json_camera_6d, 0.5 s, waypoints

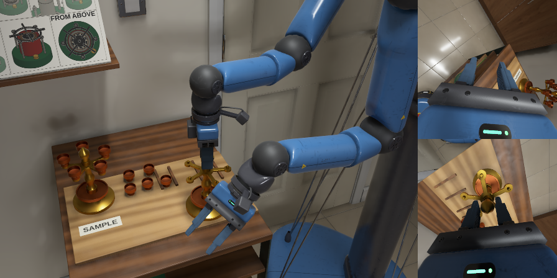R -6 51 1068, 0 81 59, 10 58 -81, 36. L -15 211 881, -63 76 15, -75 -65 13, 47. Base. Camera 845, 0 -81 -59
{"right": {"position": [-0.006, 0.051, 1.068], "rotation": [0.995, -0.058, 0.081, 0.099, 0.583, -0.806], "gripper": 0.036}, "left": {"position": [-0.015, 0.211, 0.881], "rotation": [-0.196, 0.031, -0.980, -0.752, -0.646, 0.129], "gripper": 0.047}, "base": [0.000, 0.000, 0.000]}

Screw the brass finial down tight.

{"right": {"position": [-0.006, 0.051, 1.068], "rotation": [0.981, -0.113, 0.157, 0.193, 0.575, -0.795], "gripper": 0.000}, "left": {"position": [-0.015, 0.211, 0.881], "rotation": [-0.196, 0.031, -0.980, -0.752, -0.646, 0.130], "gripper": 0.047}, "base": [0.000, 0.000, 0.000]}
